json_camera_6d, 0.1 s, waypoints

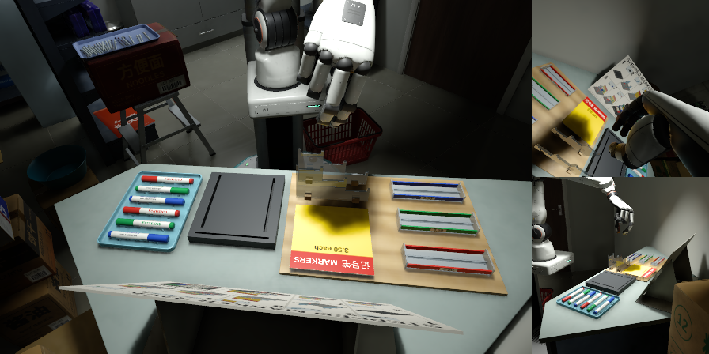R 119 -125 615, -19 68 71, -14 69 -71, 23, tips 22 44 177, 34 89 178, 9 88 178, -14 57 94, -30 55 85. Base. Camera 593, -7 -72 -69
{"arm": {"position": [0.119, -0.125, 0.615], "rotation": [0.972, 0.234, 0.037, -0.139, 0.693, -0.708], "gripper": 0.023, "thumb": [0.022, 0.044, 0.177], "index": [0.034, 0.089, 0.178], "middle": [0.009, 0.088, 0.178], "ring": [-0.014, 0.057, 0.094], "little": [-0.030, 0.055, 0.085]}, "base": [0.000, 0.000, 0.000]}

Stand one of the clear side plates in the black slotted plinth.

{"arm": {"position": [0.122, -0.096, 0.642], "rotation": [0.973, 0.228, 0.039, -0.134, 0.692, -0.710], "gripper": 0.023, "thumb": [0.022, 0.044, 0.177], "index": [0.034, 0.089, 0.178], "middle": [0.009, 0.089, 0.178], "ring": [-0.014, 0.057, 0.093], "little": [-0.029, 0.055, 0.085]}, "base": [0.000, 0.000, 0.000]}
